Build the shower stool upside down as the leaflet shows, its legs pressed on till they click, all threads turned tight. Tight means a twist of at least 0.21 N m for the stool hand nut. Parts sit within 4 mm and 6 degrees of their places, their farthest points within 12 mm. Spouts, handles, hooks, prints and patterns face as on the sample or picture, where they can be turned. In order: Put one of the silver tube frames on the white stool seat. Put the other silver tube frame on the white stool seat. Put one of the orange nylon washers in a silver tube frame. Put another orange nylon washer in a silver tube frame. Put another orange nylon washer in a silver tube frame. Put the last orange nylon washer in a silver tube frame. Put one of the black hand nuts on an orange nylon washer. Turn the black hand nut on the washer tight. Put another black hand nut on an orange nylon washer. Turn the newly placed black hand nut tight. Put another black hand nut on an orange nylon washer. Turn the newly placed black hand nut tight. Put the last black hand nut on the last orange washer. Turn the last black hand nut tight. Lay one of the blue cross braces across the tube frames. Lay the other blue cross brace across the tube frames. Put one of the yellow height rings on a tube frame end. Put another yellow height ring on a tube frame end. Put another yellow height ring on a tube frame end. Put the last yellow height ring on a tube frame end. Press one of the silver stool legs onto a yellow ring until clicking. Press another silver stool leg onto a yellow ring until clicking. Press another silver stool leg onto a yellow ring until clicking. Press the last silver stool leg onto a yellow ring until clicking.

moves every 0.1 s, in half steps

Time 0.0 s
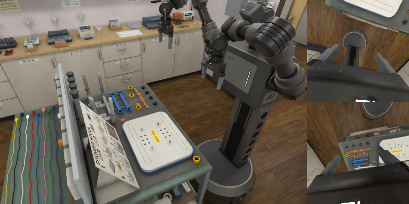C537 R516621555500600500545500411110e563549601 L572639470500600500455500589110e595559412

hold
R500494500 L500494500
R500480500e501482499 L500480500e500480500
R500462500e500464500 L500462500e500464500
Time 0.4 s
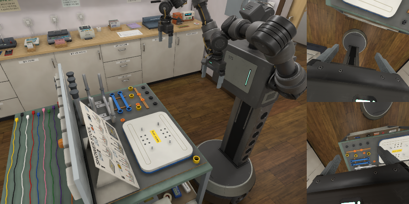C537 R516618555500600500545500411110e563548601 L572637470500600500455500589110e596557412

R501452499e500452500 L501452499e500452500
R503458500e499454501 L503458500e497456500
R501470501e497466503 L501470499e497468500
L500488500
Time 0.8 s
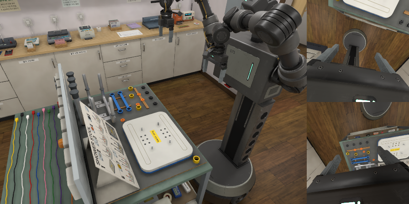C537 R516611555500600500545500411110e563539601 L572629470500600500455500589110e595549412

hold
R499500499
hold
hold
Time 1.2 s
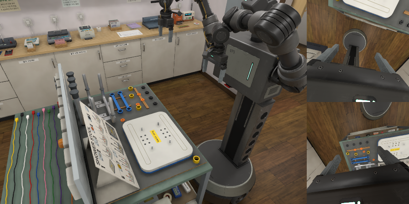C537 R516611555500600500545500411110e563539601 L572629470500600500455500589110e595549412

hold
B507500504
B521500512
B537501522
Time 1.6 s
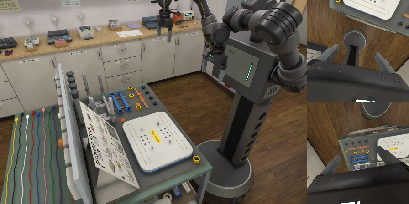C537 R512610551499600499547500412110e558539598 L569629468499600500453500588110e593549410

B547501528
B549501528
R496502493 B543501523
B529501517
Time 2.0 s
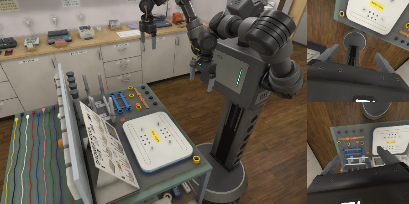C537 R488612529501600500554500416110e534539582 L552630450501600501446500584110e584549396

hold
R516494512
hold
hold
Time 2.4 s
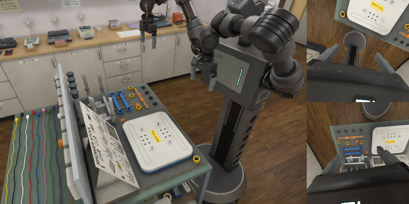C537 R490611530500600500554500416110e531539579 L554629451500600500446500584110e583549394

hold
hold
hold
hold
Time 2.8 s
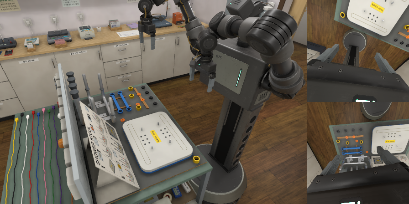C537 R489611529500600500554500416110e530539579 L553629450500600500446500584110e583549394

hold
hold
hold
hold
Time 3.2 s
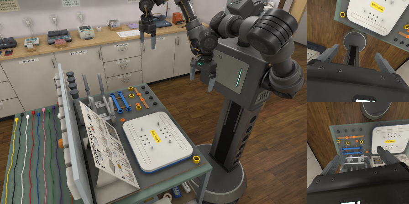C537 R489611529500600500554500416110e531539579 L553629450500600500446500584110e583549394

R500500503
R499498510497500500500
R496498519496500502500
R491500527493502502500
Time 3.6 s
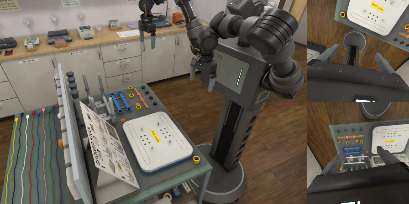C537 R488611531499600498554499416110e531540581 L553629450500600500446500584110e583549394

R487504534490500502500e513516539
R485506543487500502500e517522549
R486510550486500503500e519530556
R487514558486500503500e518540563
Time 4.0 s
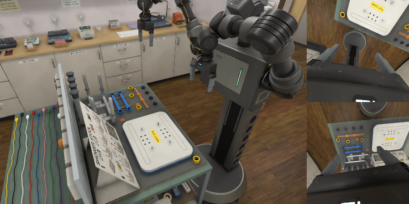C537 R486612540498599489554492416110e534544590 L553629450500600500446500584110e583549394

R487522561483498503500e517546567
R485530563482496502500e515556572
R485540560479494502500e514564573
R487550558479492502500
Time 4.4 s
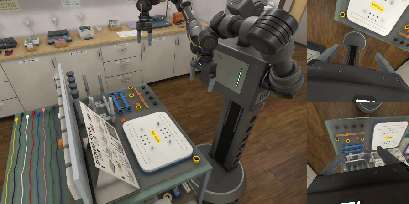C537 R483619552497597475557481420110e537555605 L553629450500600500446500584110e583549394

R489560550477490504500
R490572540476486502500
R490580526476480502500
R490588510479476502500e482602543
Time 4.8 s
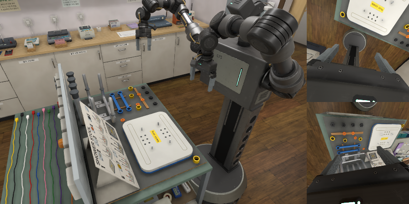C537 R481633560499591459566470431110e537574618 L553629450500600500446500584110e583549394

R490594493477472504500e471608534
R492594476479468505500e461608521
R493594458480462506500e451606509
R495592441482458508500e440602494
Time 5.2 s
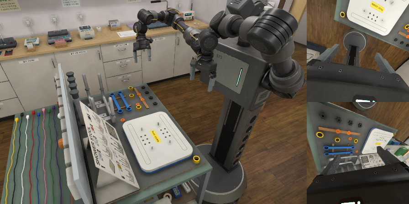C537 R479652554507584447580464453110e530595623 L553629450500600500446500584110e583549394

R496588425483454509500e431596480
R497578415486450512500e424582467
R498568408489448515500e421566453
R500558407491446519500e422554446
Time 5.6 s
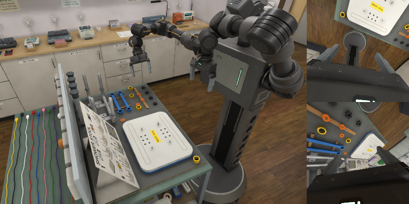C537 R478667537520580444594468487110e515612617 L553629450500600500446500584110e583549394

R502550407495442520500e420542436
R501540411498442523500e421518429
R498528417501442525500e422498425
R496522428505442527500e432482420
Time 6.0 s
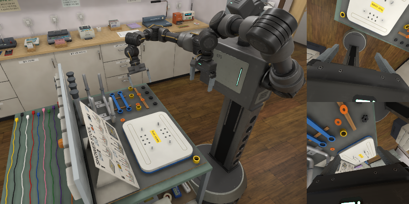C537 R478675520528583452595483526110e499617603 L553629450500600500446500584110e582548394

R495516438507444528500e438474423
R490508449511446529500e445462421
R486502462512450528500e455452428
R479498472514452529500e464446431
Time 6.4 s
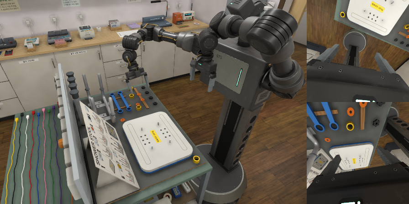C537 R476677511526591469581497558110e488610588 L553629450500600500446500584110e582549394

R474490481515456528500e472438436
R474486490516460526500e479438440
R470484497516464526500e488436448
R470480502516468523500e493440452
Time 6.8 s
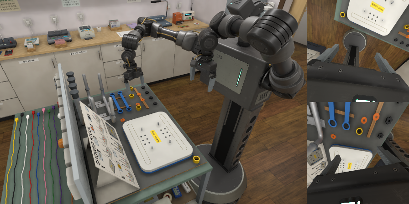C537 R470674509515598485562503578110e484598576 L553629450500600500446500584110e583549394

R469478507515472522500e499442460
R473478508515476519500e500452465
R475480509515480516500e502458472
R479482508512486514500e503466476
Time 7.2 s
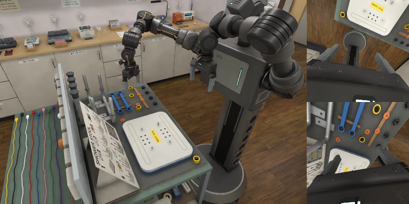C537 R465670510504600496548501587110e484588569 L553629450500600500446500584110e583549394

R482484508507490510500e505470483
R489488506506492505500e504480490
R494492503504496504500
R499498501
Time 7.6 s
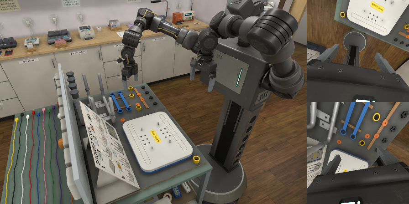C537 R462668511500600500544500590110e484584566 L553629450500600500446500584110e583549394

hold
hold
R477516504500510500460 L516494480500492500500
R451532506500520500460 L534486455500484500500
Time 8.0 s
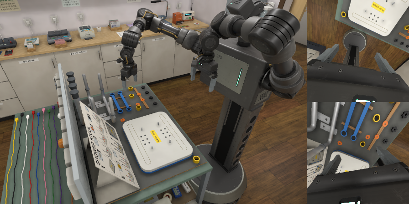C537 R460670512500600500548500588102e484584566 L555628448500600500443500582110e583549393

R424548508500532500460 L551480427500476500500
R408552507500538500460 L562476413500470500500
R398556509500542500460 L566476406500468500500e602488423
R396558512499542501468 L567474407500466500500e618482432
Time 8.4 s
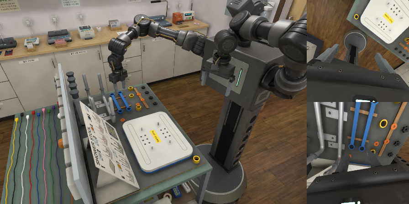C537 R441680514501600500569499573044e480591559 L567624431499600500428499569110e598548378

R397558514499542501500 L569472408500466500500e619490436
R397560514500542503500 L570472410500466497500e615502441
R403570511500542503500 L569474406500468497500e627502454
R417576507500540503500 L567474404499468499500e626506464
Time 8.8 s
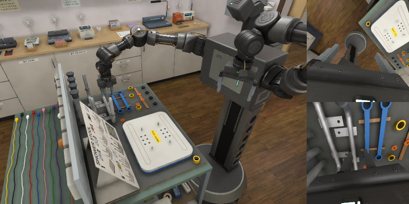C537 R422693516500600500586500550034e476602545 L580619413500600501414500551110e623547367

R449574505499528501500 L567474407499468499500e625506474
R479562502500516500500 L568474413499468499500e617508486
R496538502 L557478427500472500500e599504497
R500514503500502503500e500518500 L542482446500480500500e574502506
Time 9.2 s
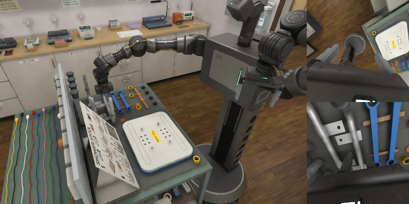C537 R418704517501600500591499541034e475614535 L592614397499600501405499532110e646549363

Re499506507 L523490469499488499500e539496509
R500502500 L508496488
L499498499
hold
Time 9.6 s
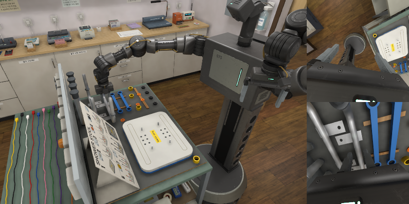C537 R418704517500600500591500541034e474615536 L594613394500600500404500529110e651548364

hold
R500516497
R498536496
R498548496501502499500
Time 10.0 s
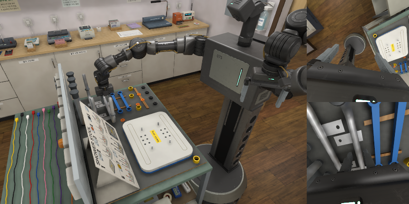C537 R417708516500600500591500541034e475618534 L594613394500600500404500529110e651548364

R499544499
R499538499500500500500
R500534500
R501520501
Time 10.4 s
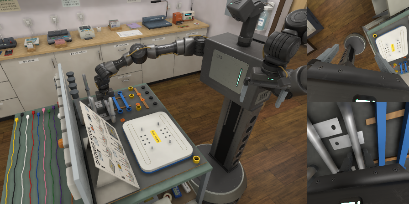C537 R417716516500600500591500541034e475624530 L594613394500600500404500529110e651548364

R500508500
hold
R500500500500500500466
hold
hold
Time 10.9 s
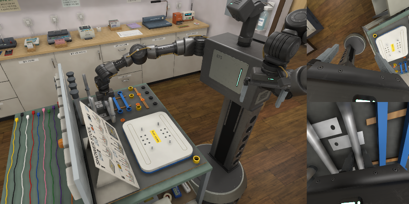C537 R417716516500600500591500541022e475625530 L594613394500600500404500529110e651548364

R500500500
hold
hold
R500476500
R504452498
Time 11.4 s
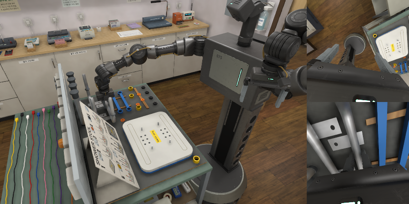C537 R417715516500600500591500541021e475624531 L594613394500600500404500529110e651548364

R522438488
R549442477
R574452462e500442571
R590462453
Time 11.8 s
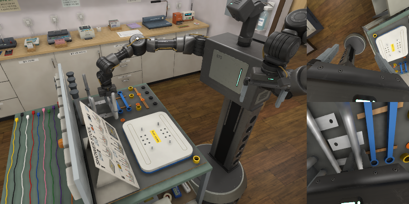C537 R425704512499600501591500540021e475613542 L594613394500600500404500529110e651548364

R603472445
R606480445
R607482444
R606486445e502488504
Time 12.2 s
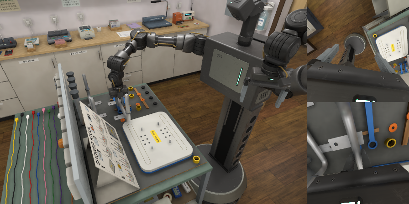C537 R445700502499600500591501540021e475609550 L594613394500600500404500529110e651548363

R604486444e501476487
R607486444e500474473
R608484442e499480469
R608488445e499492460
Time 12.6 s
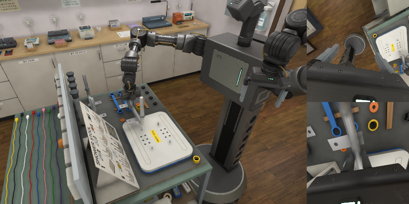C537 R465697491499600500592501540021e475605546 L594613394500600500404500529110e651548364

R607488444e501482446
R606488445e503474435
R607486444e506474426
R606486445e509482423
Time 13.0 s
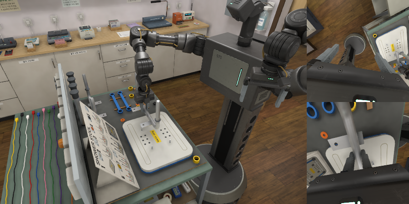C537 R486695480499600500592501540021e476601534 L594613394500600500404500529110e651548364

R607488444e511490418
R606490445e517496409
R606494445e521498404
R601500447e528504400
